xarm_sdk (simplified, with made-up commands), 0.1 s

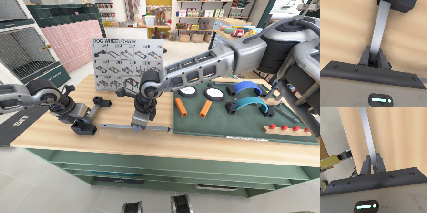R 393 51 51, 6 33 -94, 98 -18 -1, 15. L 476 286 18, 26 -4 -97, -18 -98 0, 23. Base. Head -7 43. Camera 122 -9 409, 72 -9 -69, -12 -99 0
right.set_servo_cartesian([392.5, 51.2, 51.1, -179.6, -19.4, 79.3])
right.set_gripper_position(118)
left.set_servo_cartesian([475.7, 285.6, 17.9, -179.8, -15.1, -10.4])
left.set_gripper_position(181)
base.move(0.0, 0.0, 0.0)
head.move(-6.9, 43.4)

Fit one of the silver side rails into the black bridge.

right.set_servo_cartesian([395.8, 70.9, 32.1, -180.2, -20.0, 79.5])
right.set_gripper_position(0)
left.set_servo_cartesian([475.4, 285.8, 18.0, -179.8, -15.1, -10.4])
left.set_gripper_position(3)
